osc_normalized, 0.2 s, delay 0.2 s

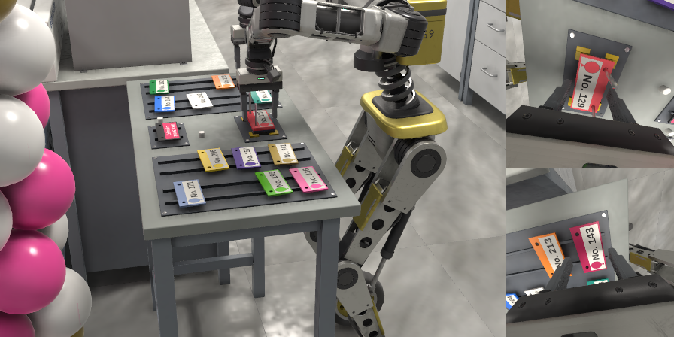R 288 -335 53, 0 0 -100, -100 -1 0, 67. L 331 -3 35, 0 0 -100, 100 0 0, 67. Base. Camera 678 1692 765, -17 -87 -46, -98 20 -1

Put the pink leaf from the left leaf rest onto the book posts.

[0.000, 0.000, 0.000, 0.000, 0.000, 0.000, -0.22, -0.017, 0.132, 0.189, 0.000, 0.000, 0.000, -0.22, 0.000, 0.000, 0.000]
